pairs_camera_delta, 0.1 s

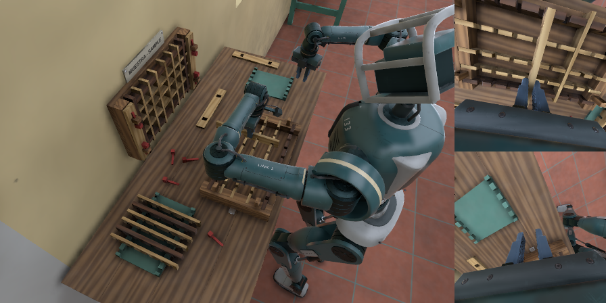R 322 -323 1307, -1 58 81, 79 50 -35, 22. L 90 -70 1156, -1 59 81, -39 74 -55, 9. Base. Camera 1039, 1 -59 -81

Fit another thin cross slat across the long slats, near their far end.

R: position x=+0 y=+0 z=+0 rotation rx=-0.1 ry=+0.0 rz=+0.0 | L: position x=+48 y=-34 z=+27 rotation rx=+0.1 ry=-0.1 rz=-0.2 grip=-9 | base forward=+0 left=+0 turn_left=+0.0
